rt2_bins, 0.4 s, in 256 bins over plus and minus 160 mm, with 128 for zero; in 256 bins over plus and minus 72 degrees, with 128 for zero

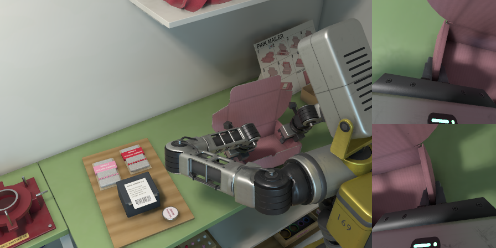R 472 -156 51, 44 1 -90, 3 -100 0, 9. L 467 84 51, 44 1 -90, 3 -100 0, 9. Base. Camera -438 636 1060, 72 -29 -63, -39 -92 -2

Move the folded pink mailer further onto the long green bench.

0 164 156 118 128 128 125 255 169 157 118 128 128 126 255 128 128 128
